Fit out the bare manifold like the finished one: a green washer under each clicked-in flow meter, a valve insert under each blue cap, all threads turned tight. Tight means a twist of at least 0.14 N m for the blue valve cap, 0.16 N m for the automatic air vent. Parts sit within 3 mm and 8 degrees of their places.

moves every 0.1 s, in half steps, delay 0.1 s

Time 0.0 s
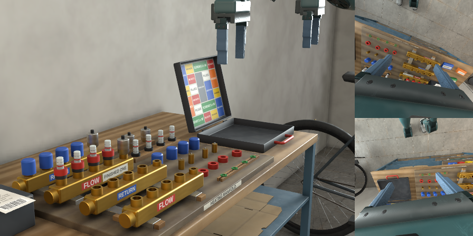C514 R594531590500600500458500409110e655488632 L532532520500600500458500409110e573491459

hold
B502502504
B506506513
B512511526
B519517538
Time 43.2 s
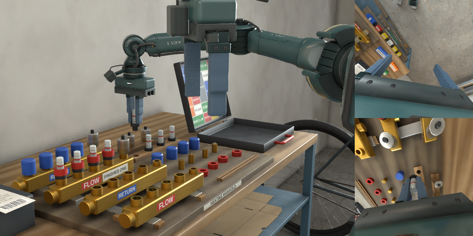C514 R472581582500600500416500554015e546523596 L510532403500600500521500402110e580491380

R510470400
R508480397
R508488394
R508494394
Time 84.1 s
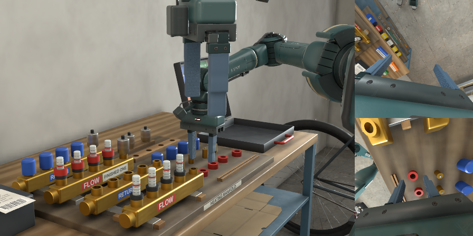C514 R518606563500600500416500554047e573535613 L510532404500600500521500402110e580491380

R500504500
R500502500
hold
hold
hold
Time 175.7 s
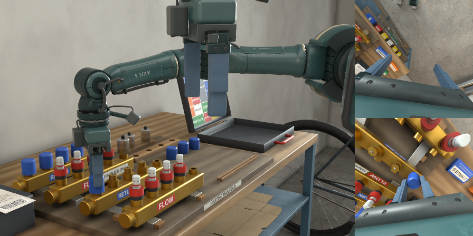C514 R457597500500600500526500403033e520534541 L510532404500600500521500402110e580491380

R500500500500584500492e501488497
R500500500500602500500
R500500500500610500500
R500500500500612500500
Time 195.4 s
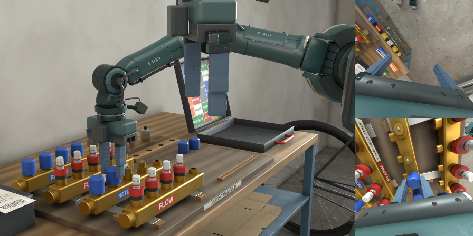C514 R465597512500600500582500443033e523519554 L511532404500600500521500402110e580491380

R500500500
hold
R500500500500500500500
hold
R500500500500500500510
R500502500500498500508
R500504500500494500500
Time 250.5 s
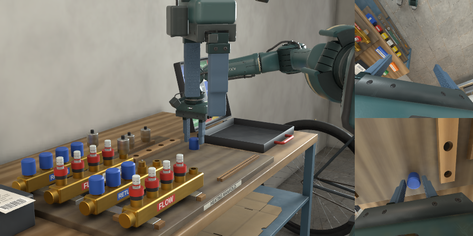C514 R515611624500600500416500555041e588542616 L510532404500600500521500402110e580491380

R500500500
R500500500501500502484
R500502500
hold
hold
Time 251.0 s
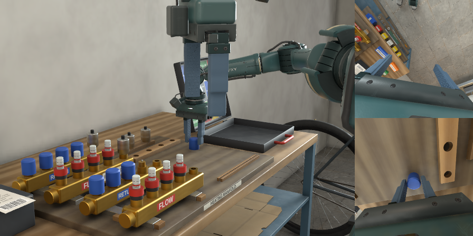C514 R515611624499600500416499555033e588542616 L510532404500600500521500402110e580491380

hold
R500500500499500498492
hold
hold
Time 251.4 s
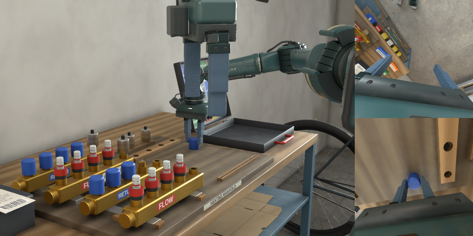C514 R515611624500600500416500555033e588542616 L510532404500600500521500402110e580491380

R495490489500488500500
R490480471500474500500
R479472447501454502500
R470470424500434500500
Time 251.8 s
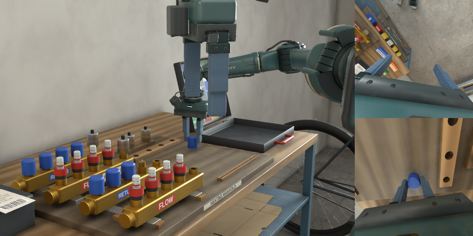C514 R512607617500600500407500537033e587541616 L510532404500600500521500402110e580491380

R465470411500422500500
R462470406500418500500
R464470405500420500500
R462472403499418498500
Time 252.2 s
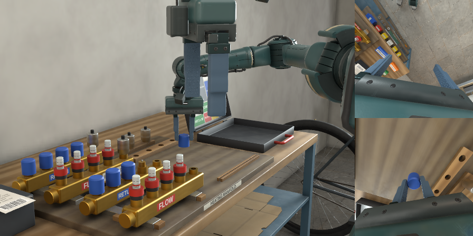C514 R504600595500600501405500470033e577537615 L510532404500600500521500402110e580491380

R462472403499418498500
R461472402500418500500
R462474403498418501500e434468468
R462474403498418501500e433466463
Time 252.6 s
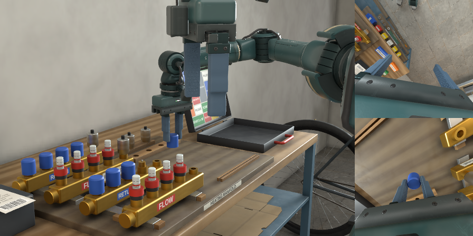C514 R495594573500600500441500419033e563531609 L510532404500600500521500402110e580491380

R461474405500418500500e435466458
R462476403500418500500
R462474403500418500500
R461476402500418500500
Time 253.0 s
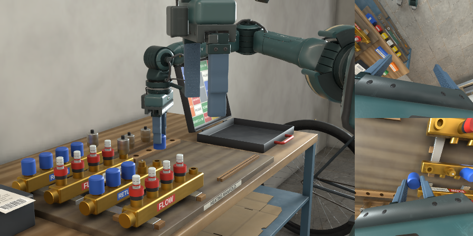C514 R487589552500600501499501400033e548524598 L510532404500600500521500402110e580491380

R463480408500420500500
R467482415498424501500
R476488437498444501500e466488455
R486494462500466500500
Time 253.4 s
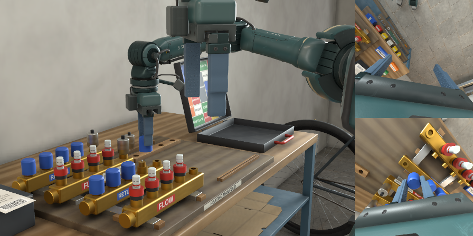C514 R481586537500600500544500410033e537521586 L510532403500600500521500402110e580491380

R492500484500484500500
R498506497
hold
hold
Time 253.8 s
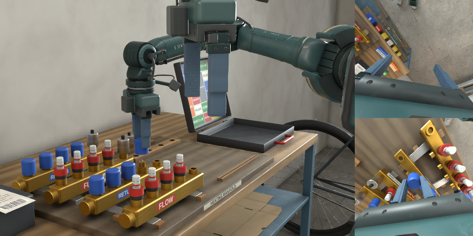C514 R480586535500600500550500414033e536521584 L510532404500600500521500402110e580491380

R500502500
hold
hold
hold
R500510500
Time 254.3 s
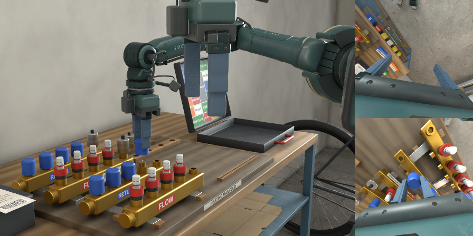C514 R480587535500600500550500413033e536521584 L510532404500600500521500402110e580491380

R500522500
R501532502
R500534500500502500500
R500530500500516500500
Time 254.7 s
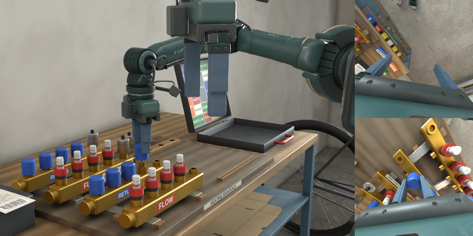C514 R480592535500600500550500413033e535524584 L510532404500600500521500402110e580491380

R500520500500534500500
R500510500500560500500
R500504500500584500500e498494497
R500500500500598500500
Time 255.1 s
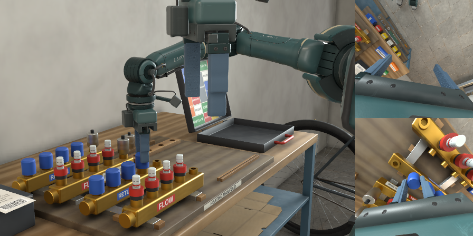C514 R480596535500600500517500402033e535524583 L510532404500600500521500402110e580491380

R500498500498598501500
R500504500500576500500
R500506500500550500500
R500508500500538500500e497496495
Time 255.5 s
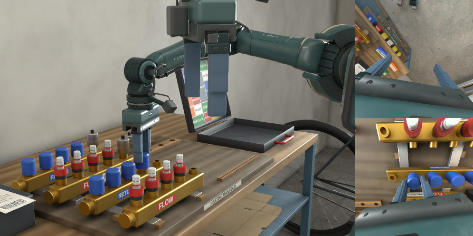C514 R480596535500600500456500410033e535524583 L510532404500600500521500402110e580491380

R500506500500538500500
R499502498501548502500
R499502498500562500500
R499502498500580500500
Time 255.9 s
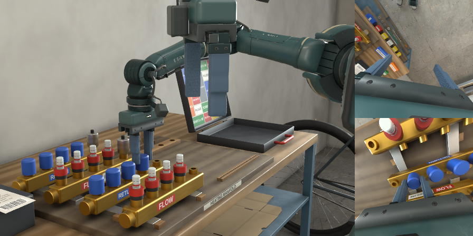C514 R480597535500600500424500435033e534523583 L510532404500600500521500402110e580491380

R499502498500594500500e500490496
R499502498500598500500
R499502498500600500500
R499502498500600500500
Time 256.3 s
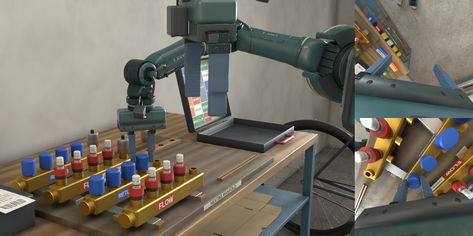C514 R480597535500600500400500502033e534522582 L511532404500600500521500402110e580491380

R499502498500602500500
R499502498500602500500e500490496
R499502498500602500500
R499502498500600500500
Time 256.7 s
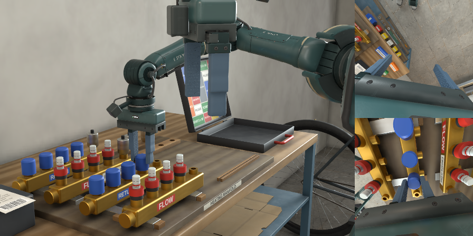C514 R480597535500600500423500564033e534520582 L511532404500600500521500402110e580491380

R499502498501600502500
R499502498501600502500
R499502498500602500500e498508501
R500502500500600500500
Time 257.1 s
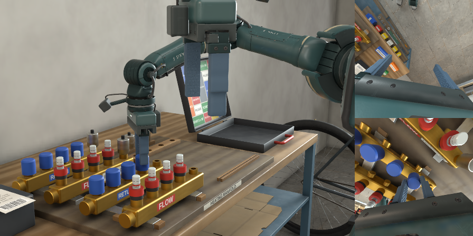C514 R480597535500600500498500600033e534520582 L510532404500600500521500402110e580491380

R500502500501600502500
R500502500500602500500
R499502498500602500500
R499502498500600500500
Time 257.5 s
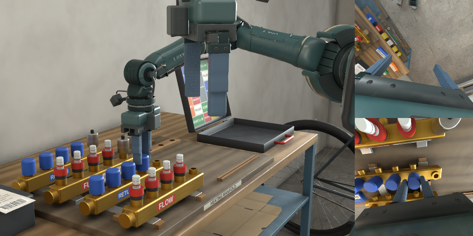C514 R480597535500600500560500580033e534520582 L510532404500600500521500402110e580491380

R500502500500602500500
R500502500500600500500
R500502500500600500500
R499502498500600500500
